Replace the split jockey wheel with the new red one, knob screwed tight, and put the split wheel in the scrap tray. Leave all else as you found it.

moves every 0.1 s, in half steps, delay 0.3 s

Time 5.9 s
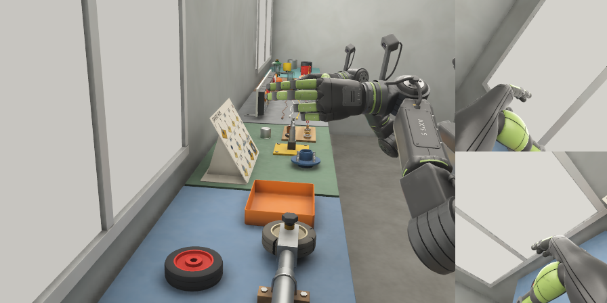C518 R562552582460510409409504541096t515488623i521606624m504606625r487607622l472604602e649607627 L529535458416517552555518582096t515512623i523394624m506394625r490460566l479462561e581573390

Rr505466447l506452454
Rr503492467l504481457
Rr500499492
Rr500500498l501500495
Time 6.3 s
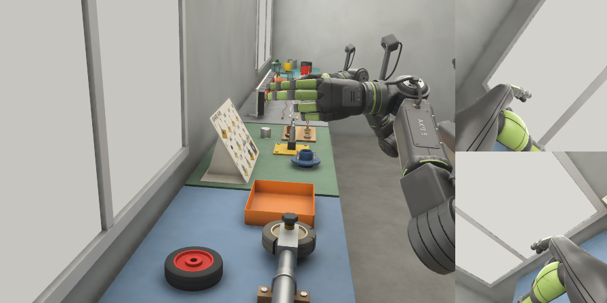C518 R562552582460510409409504541096t515488623i523605624m506606625r490542588l476547595e649607627 L529535458416517552555518582096t515512623i523394624m506394625r490460566l479461560e581573390

Rt500509501i501488501m500491500r499500498l501500498 L500500500t500491501i501512501m500509500
R501502498502498501500t500512501i501485501m500488500 L495504505498502501500t500488501i501515501m500512500
R500508500507496504500t500513501i500487500m500488500l500501498 L485510514496504501500t500487501i500513500m500512500
R498518501512494507500t500512500i500489500m500488500 L469518525494506500500t500488500i500511500m500512500
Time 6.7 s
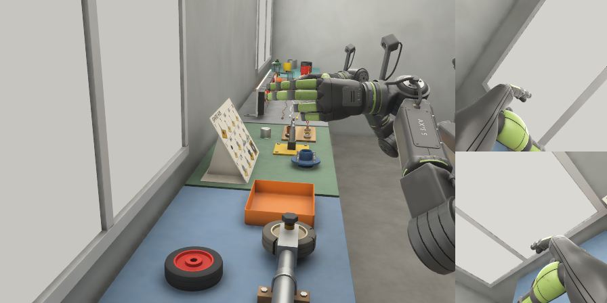C518 R562552582460511409409504541096t515488623i523605624m506606625r490540568l479538562e649607627 L529535458416516552555518582096t515512623i523395624m506394625r490460566l479461560e581573390

R496524501519490509500t500513500i500488500m500488500 L454528537492508500500t500488500i500505500m500512500
R495532504524488512500t500512500i500487500m500488500 L441538551490512501500t500495500i500506500m500506500
R495538504526486514500t500511500i500495500m501489500 L435542559488514501500t500495500i500504500m500505500e478518527
R494540502527484515500t500504500i500496500m501495500 L435544559484516500500t500494500i500504500l500500499
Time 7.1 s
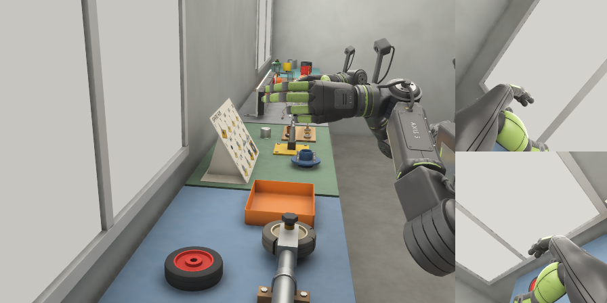C518 R561556582463515408407498537069t515504624i524587625m506590625r490540566l479539560e648610625 L524538462418519554557521579069t515496624i524413625m506410625r490460566l479461560e578576393

R496540501529484515500t500503500m500496500 L441544557482518501500t500499500i500501500
R496542501529484515500t500500499 L449544555480522501500t500493500i500504500m500504500r500499499
R494544502529484515500t500509499i499495499m500494499r500501498l500500499 L458544553478524502500t500501500i500499500m500501500r500499500
R494546500529484515500t500502500i500499500m500499500r500501500l501500500 L469542546477524500500i500499500
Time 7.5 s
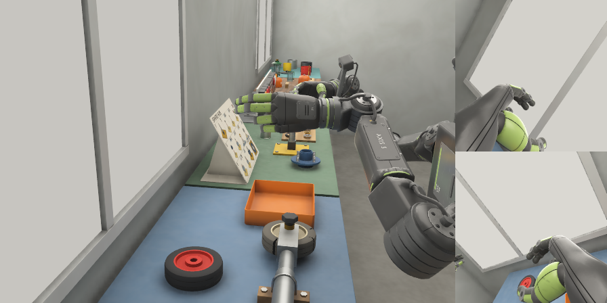C518 R560566583472532410405479523047t515515624i524577625m507578625r490540566l479539560e645616623 L507550477426526562567530568055t515488624i524418625m506417625r490460566l479461559e573580398

R496546499529484517500i500501500l500500501 L479540543475524500500l500500501e496500507
R496546501529486517500r500500501l500500501 L488536539476524502500
R496548501529486515500t500498500 L493532535476524502500
R496550501529484515500 L498534532475526500500
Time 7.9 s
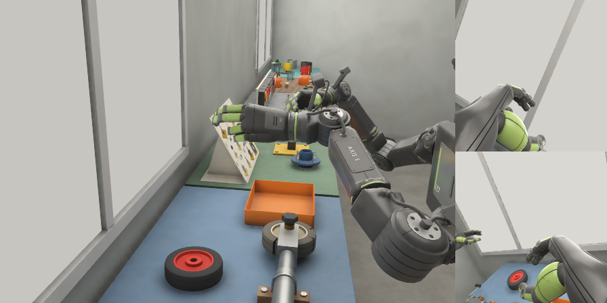C518 R559576584477546414406467507040t515520624i523574625m506575625r490541566l479539559e642620620 L500559487436536568576539551055t515488624i524418625m506418625r490459566l479461559e571583401

R494552500531484514500 L506534529475526500500
R494556500531484514500 L510534528475524500500
R496554499529484515500 L516532527477524500500
R496556499529484515500 L519530524477524500500
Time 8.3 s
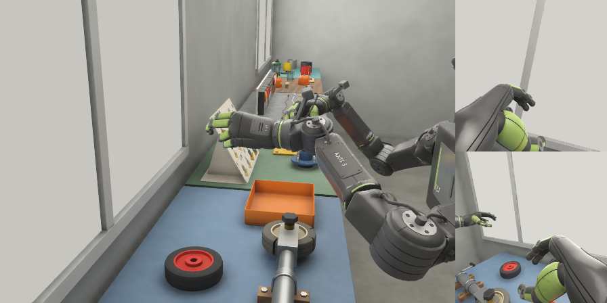C518 R557588585480561423411456488044t515517624i524576625m506576625r490541566l478539560e640623618 L499567496449549571584547528056t515489624i524418625m506418625r490459566l478461560e571583401

R496556499529484517500 L523530523475524500500
R496558499529484515500 L527530522475526500500
R496560499529486515500 L529530523475526500500
R498560499529486515500 L530530521475524500500e501472504
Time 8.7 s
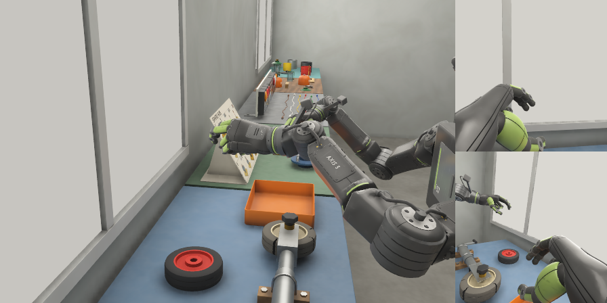C518 R556601585481574436419451467044t515517624i524576625m506576625r490541566l478539560e640626616 L503575502462562569586550503056t515489624i524418625m506418625r490459566l478461560e571580402

R498560499529484515500 L534530520475524500500e500472506
R498560499529484515500 L536528519475524500500
R496556499526486514500 L539528521475526500500
R498550499522488511500 L541530520475526500500
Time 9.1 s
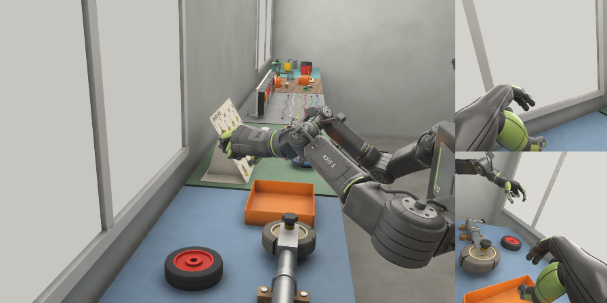C518 R555615586479584451429452448044t515517624i524576625m506576625r490541566l478539560e640630614 L509583507474574562584549477056t515489624i524418625m506418625r490459566l478461560e571575402

R498536501517490510500 L542530518475526500500
R500522500512494507500 L544530517475524499500
R501512498 L544528517475524500500
R501504498502500501500 L544528517475526500500
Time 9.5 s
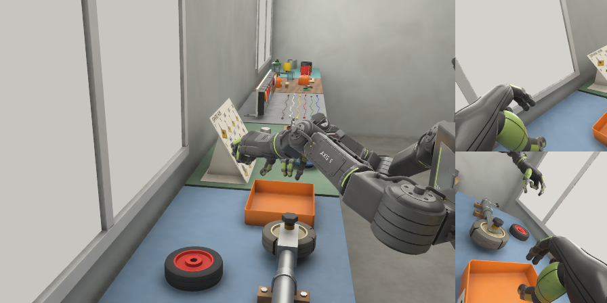C518 R554627587475590464440456433044t515517624i524576625m506576625r490541566l478539560e642632613 L518590511485585551578542453056t515489624i524418625m506418625r490459566l478461560e571572405

L543528515475526500500
L546528517475524500500
L548528516475524500500
L548526516475526500500
